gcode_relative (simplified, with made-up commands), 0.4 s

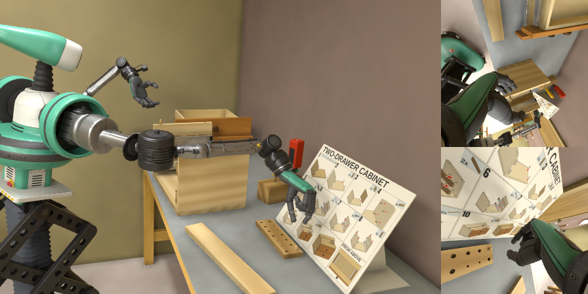R 400 -792 116, -28 -18 -94, 38 -92 7, 7, tips 15 31 124, 16 62 125, 6 43 74, -10 40 66, -21 39 60. L 580 69 314, 5 -100 -1, -3 -1 100, 56, tips 15 -11 124, 21 -83 125, 4 -82 125, -13 -83 122, -27 -85 109. Base. Camera -554 -1324 646, 71 63 -30, 67 -74 5

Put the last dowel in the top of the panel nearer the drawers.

T1 G91 G1 X-1.2 Y1.1 Z-50.8 A0.3 B-0.3 C-5.6 S6.9
T2 G91 G1 X0.0 Y0.0 Z0.0 A0.0 B0.0 C0.0 S55.8
